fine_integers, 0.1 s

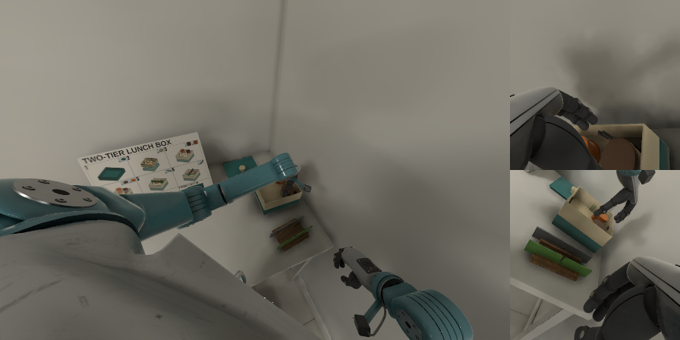R 330 -109 895, 0 0 -100, 79 61 0, 18, tips 15 30 124, 21 63 125, 4 63 125. L 547 146 883, 1 0 -100, -100 -8 -1, 91, tips 16 9 124, 21 -96 125, 4 -99 125. Base. Head 32 48. Camera 110 42 1443, 56 36 -75, 53 -85 0
33041,-10883,89491,-13841,-28178,14,1794,1529,3041,12407,2102,6325,12526,414,6344,12536,54669,14633,88314,-23049,21190,-77,9143,1553,856,12385,2084,-9637,12541,429,-9936,12537,0,0,0,5631,8408

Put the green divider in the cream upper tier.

33026,-10861,89502,-13843,-28181,17,1804,1526,2977,12416,2107,6405,12482,392,6388,12497,53289,14568,89114,-21334,22951,-222,7023,1553,-344,12485,2084,-8437,12541,429,-8736,12537,-16,6,2,5613,8413
